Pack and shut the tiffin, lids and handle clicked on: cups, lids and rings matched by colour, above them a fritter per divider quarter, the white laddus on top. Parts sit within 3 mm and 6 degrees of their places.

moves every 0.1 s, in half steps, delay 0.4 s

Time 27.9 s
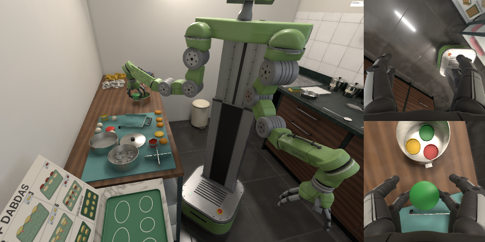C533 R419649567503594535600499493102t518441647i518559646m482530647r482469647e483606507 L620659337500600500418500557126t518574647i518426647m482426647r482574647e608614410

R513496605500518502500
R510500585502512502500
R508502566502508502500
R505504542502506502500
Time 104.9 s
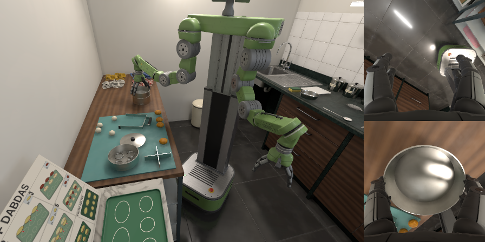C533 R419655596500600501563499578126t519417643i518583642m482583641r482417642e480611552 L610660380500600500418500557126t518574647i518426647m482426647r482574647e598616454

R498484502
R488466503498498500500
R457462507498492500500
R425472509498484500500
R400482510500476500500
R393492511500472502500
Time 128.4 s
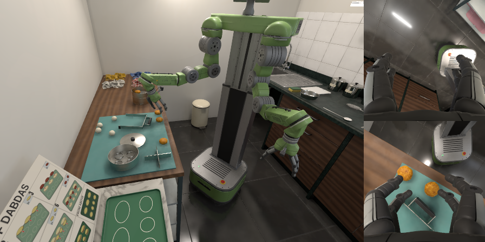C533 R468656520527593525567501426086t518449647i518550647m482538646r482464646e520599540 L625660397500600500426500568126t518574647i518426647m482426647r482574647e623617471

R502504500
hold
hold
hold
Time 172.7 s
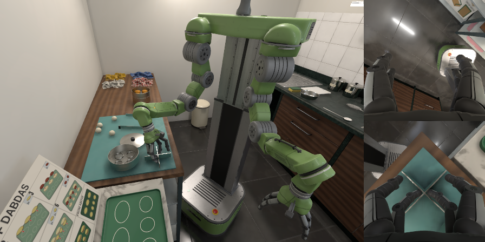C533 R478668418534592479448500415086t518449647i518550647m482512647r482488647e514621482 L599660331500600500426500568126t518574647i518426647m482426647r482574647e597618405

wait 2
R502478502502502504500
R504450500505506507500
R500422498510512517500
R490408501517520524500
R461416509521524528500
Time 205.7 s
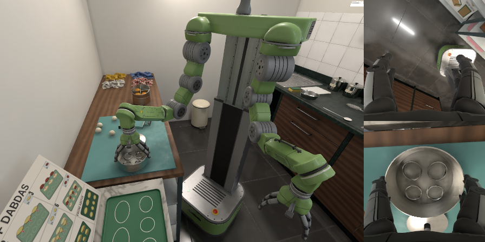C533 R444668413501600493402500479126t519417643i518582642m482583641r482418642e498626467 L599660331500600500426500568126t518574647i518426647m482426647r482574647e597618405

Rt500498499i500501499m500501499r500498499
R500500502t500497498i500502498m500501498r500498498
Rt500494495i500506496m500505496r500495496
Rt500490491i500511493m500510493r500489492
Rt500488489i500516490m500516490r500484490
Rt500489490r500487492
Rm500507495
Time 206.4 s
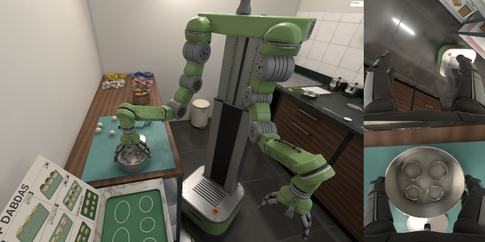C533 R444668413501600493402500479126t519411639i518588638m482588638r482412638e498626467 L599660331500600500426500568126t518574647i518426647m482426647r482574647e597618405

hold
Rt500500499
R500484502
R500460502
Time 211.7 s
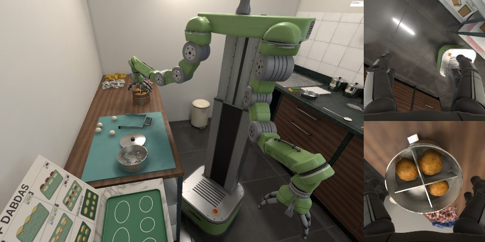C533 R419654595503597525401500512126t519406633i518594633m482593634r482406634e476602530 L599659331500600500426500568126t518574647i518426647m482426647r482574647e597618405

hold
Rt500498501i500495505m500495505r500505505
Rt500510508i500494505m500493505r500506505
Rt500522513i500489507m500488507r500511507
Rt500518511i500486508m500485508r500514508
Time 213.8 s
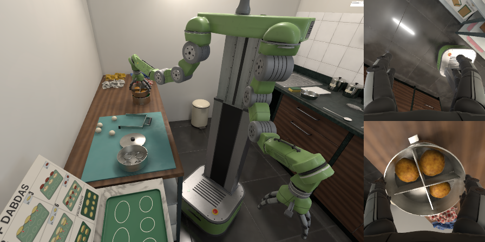C533 R419645593502599514401500513126t518418643i518583641m482584641r482418642e475597534 L598659332500600500426500568126t518574647i518426647m482426647r482574647e597618405

R504504403
R505502405
R504502415
R505502429
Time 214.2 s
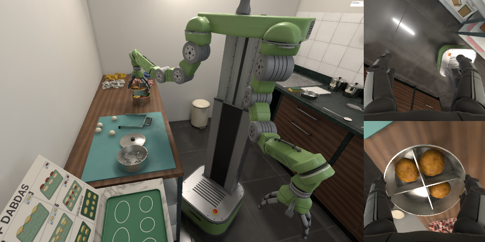C533 R420643578500600502401500514126t518418643i518583641m482584641r482418642e478600528 L599659332500600500426500568126t518574647i518426647m482426647r482574647e597618405

R504500449
R504500465e508500481
R504498479
R505498487
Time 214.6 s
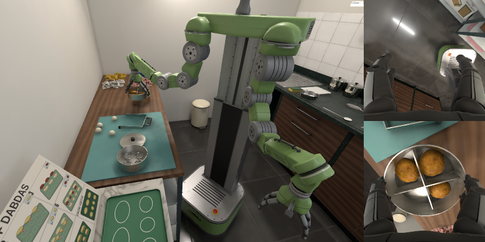C533 R420644560500600502401500514126t518418643i518583641m482584641r482418642e482605517 L598659331500600500426500568126t518574647i518426647m482426647r482574647e597618405

R503496492
hold
R502496498
hold
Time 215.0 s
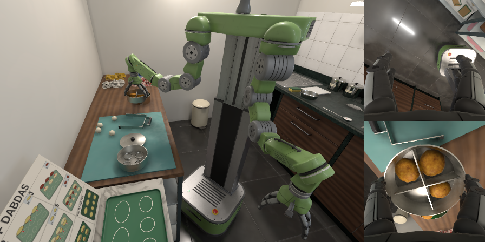C533 R421645553501600502401501514126t518418643i518583641m482584641r482418642e483606514 L598659331500600500427500568126t518574647i518426647m482426647r482574647e597618405

hold
hold
R479496507
R453496512
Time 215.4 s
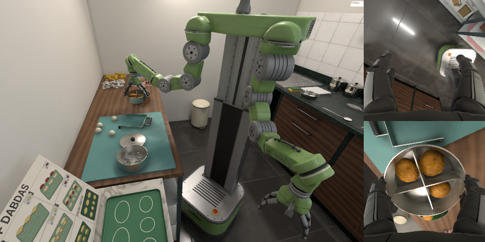C533 R420645552501600501401501514126t518418643i518583641m482584641r482418642e483606514 L598659331500600500426500568126t518574647i518426647m482426647r482574647e597618405

R429496517e442466523
R418500520
R418512520
R429530517
R459556509
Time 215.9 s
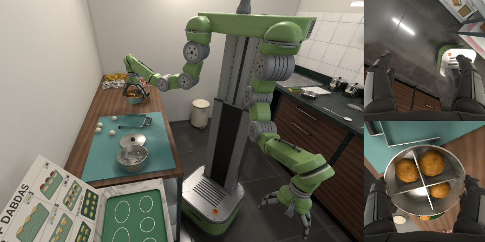C533 R412645554502600501401501514126t518418643i518583641m482584641r482418642e476602517 L599659331500600500426500568126t518574647i518426647m482426647r482574647e597618405

R486574504
R502580500
R504570500
R502550500
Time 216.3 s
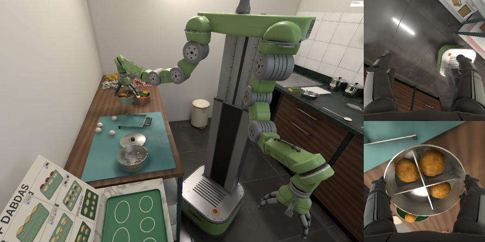C533 R398650558502600501401502514126t518418643i518583641m482584641r482418642e464596521 L598659332500600500426500568126t518574647i518426647m482426647r482574647e597618405

R502532500
R502518500
R504512500
hold
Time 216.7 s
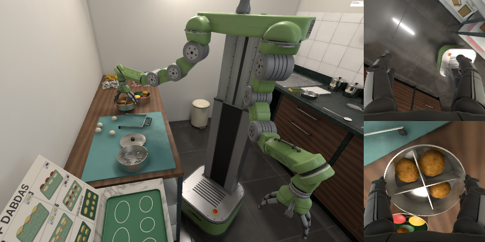C533 R397667558502600501401501514126t518418643i518583641m482584641r482418642e464599521 L599659331500600500426500568126t518574647i518426647m482426647r482574647e597618405

hold
hold
hold
R502500502t500505502i500493503m500494503r500506503
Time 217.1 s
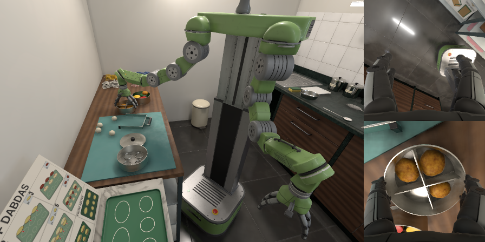C533 R397671557501600501401501514126t518418643i518583641m482584641r482418642e464600521 L599659331500600500426500568126t518574647i518426647m482426647r482574647e597618405

Rt500501500i500500501m500500501r500500501
Rt500499499i500501499m500501499r500499499
R502500500t500498499i500501499m500501499r500499499
Rt500498499i500501499m500501499r500499499
Rt500497498i500502498m500502498r500498498
Rt500491493i500507495m500506495r500492494
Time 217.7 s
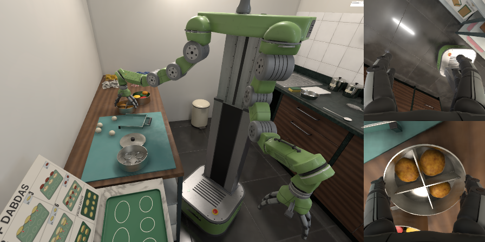C533 R397671558501600501401501514126t518417642i518585640m482586641r482416642e464600521 L599659331500600500426500568126t518574647i518426647m482426647r482574647e597618405

Rt500487489i500513491m500511492r500486490
Rt500486488i500514491m500515490r500484490
Ri500510493r500489493
Rt500496496m500506496
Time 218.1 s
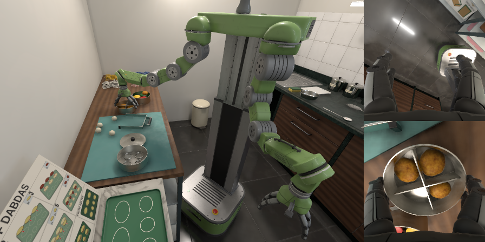C533 R397671558501600501401501514126t518414640i518587639m482587639r482415640e464600521 L598659331500600500426500568126t518574647i518426647m482426647r482574647e597618405

hold
R504492500t500504502i500496502m500496502r500503502
R504472500t500509508i500490506m500489506r500510506
R504450503498496500500t500512510i500487509m500487508r500513508
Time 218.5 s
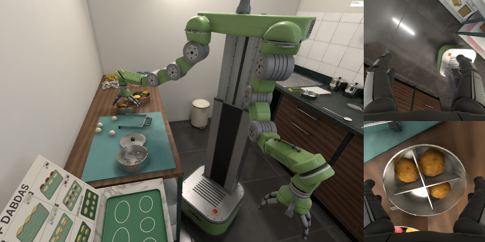C533 R397671558501600501401501514126t518399627i518601629m482602629r482398629e464600521 L598659331500600500426500568126t518574647i518426647m482426647r482574647e597618405

R514438512496478500500t500512510i500487509m500487509r500512508
R525440523494458499500t500513509i500490507m500488508r500511507
R532456532492444499500t500512508i500488507m500487508r500512508
R535470540490438499500t500512507i500486506m500487507r500513508
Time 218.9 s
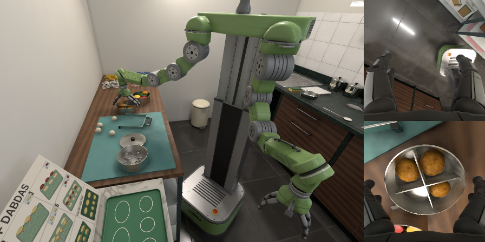C533 R397666558501600501401500513126t518407634i518592635m482593634r482407634e465600521 L598659331500600500426500568126t518574647i518426647m482426647r482574647e597618405

R535482542490434497500t500509504i500487505m500489505r500512506
R534484544491434495500t500508502i500490502m500490503r500513503
R533488542491434495500t500506500i500490501m500490501r500512501
R531488541493434495500t500504500i500488500m500488500r500511500
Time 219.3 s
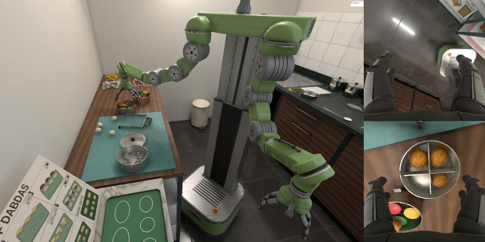C533 R403657564501600496403500476126t518422645i518578644m482579644r482420643e467597526 L599659331500600500426500568126t518574647i518426647m482426647r482574647e597618405

R531490541493432493500t500504500i500488500m500488500r500512500
R529490541495432493500t500507500i500488500m500488500r500512500
R527490541495432493500t500510500i500495500m500495500r500510500
R525492539495434491500t500510500i500495500m500495500r500505500
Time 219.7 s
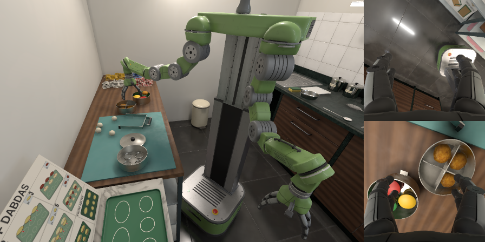C533 R409654573508599492425500434116t518431646i518563647m482565647r482436647e467590532 L598659331500600500426500568126t518574647i518426647m482426647r482574647e597618405

R525492541497434490500t500509500i500497500m500496500r500503500e486464520
R523492542499434490500t500503500m500498500r500502500e492478513
R523492540501434490500t500505501i500485500m500486500r500515500e497490508
R521490540501434492500t501500500i500499500m500498500r500501500e500492504
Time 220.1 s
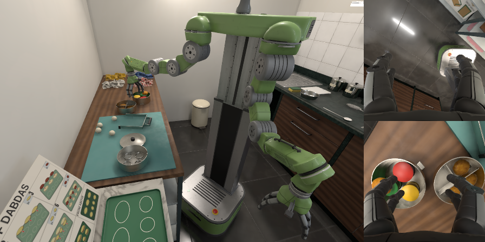C533 R415653581518598493465500406096t518442647i518553646m482555647r482448647e464580538 L599659331500600500426500568126t518574647i518426647m482426647r482574647e597618405

R521490540503434492500t500503500i500497500m500496500r500502500e502500500
R521492542503434490500i500506500m500505500r500493500e510510497
R523492542505434491500i500504500
R523492544505434491500
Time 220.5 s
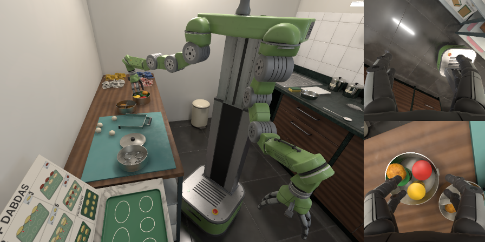C533 R419652591525597503513500401081t518447647i518544647m482546647r482456647e463577540 L598659332500600500426500568126t518574647i518426647m482426647r482574647e597618405

R523492542505436491500
R523490542507444493500
R520494532506458497500e525532491
R513494523504472498500e518522496
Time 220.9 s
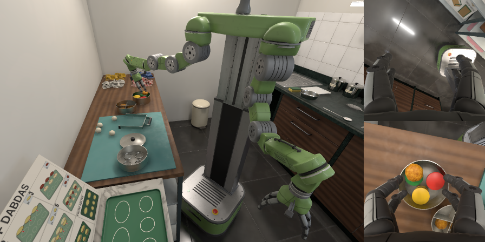C533 R423650599526595516553500415084t518449647i518549647m482550647r482450647e466581539 L599659331500600500426500568126t518574647i518426647m482426647r482574647e597618405

R510496515502482498500
R507496509502490500500
R505498505502494500500
hold
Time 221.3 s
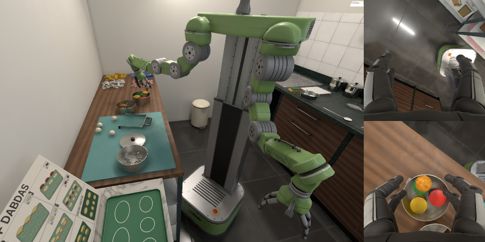C533 R427649607522593529581500441085t518449647i518550647m482550647r482450647e471586538 L599659331500600500426500568126t518574647i518426647m482426647r482574647e597618405

hold
hold
Ri500501500m500489500r500511500
Rm500487500r500513500
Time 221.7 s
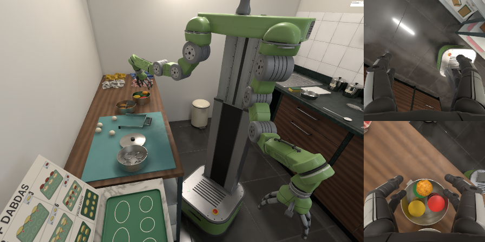C533 R428649609521593532584500446085t518449647i518550647m482550647r482450647e472587537 L599659332500600500426500568126t518574647i518426647m482426647r482574647e597618405

Rm500489500
hold
R504498500
hold
hold
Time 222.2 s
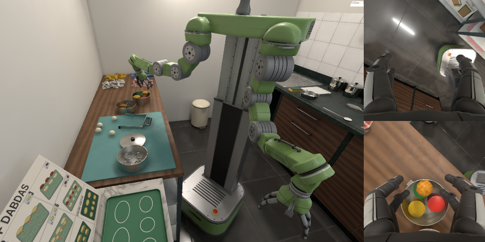C533 R428649609521593532584500446086t518449647i518551647m482538647r482462647e472587537 L599659331500600500426500568126t518574647i518426647m482426647r482574647e597618405

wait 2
R502516500
R504534502
R504542502
R502540500
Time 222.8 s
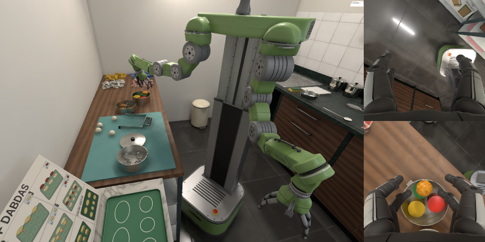C533 R428649609521593532584500446086t518449647i518551647m482538647r482462647e472587537 L599659331500600500426500568126t518574647i518426647m482426647r482574647e597618405

R502532498
R502522500
R502514500
R504512500
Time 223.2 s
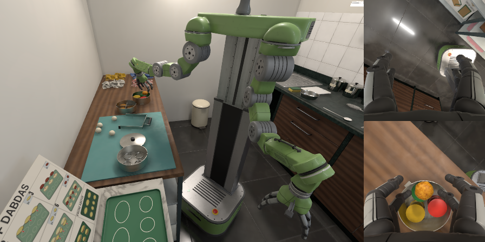C533 R428658609521593531584500446086t518449647i518551647m482538647r482462647e472590538 L599659332500600500426500568126t518574647i518426647m482426647r482574647e597618405

hold
R502500500
hold
hold
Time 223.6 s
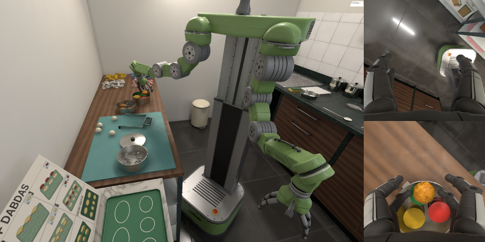C533 R428661609521593532584500446086t518449647i518551647m482538647r482462647e471591538 L599659331500600500426500568126t518574647i518426647m482426647r482574647e597618405

Rm500495500r500505500
hold
Rm500495500r500505500
Rm500496500r500505500
Rm500496500r500505500
Rm500496500r500505500
